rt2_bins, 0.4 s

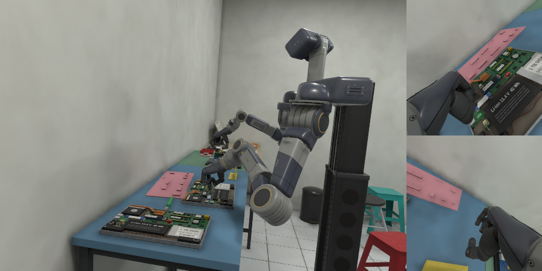R 431 -431 151, 0 0 -100, 98 -20 0, 20, tips 17 23 107, 17 71 108, 7 44 74, -10 40 66, -21 40 59. L 406 24 61, 10 -15 -98, -96 25 -14, 0, tips 21 -44 80, 17 -48 125, 6 -43 74, -10 -41 66, -22 -39 60. Base. Camera 259 1136 404, 17 -98 -11, -98 -18 7

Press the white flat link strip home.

0 128 129 128 128 128 128 203 128 128 128 128 128 128 128 128 128 128 128 128 128 128 128 128 129 128 128 128 128 255 128 128 128 128 128 128 128 128 128 128 128 128 128 128 128 128 128 128
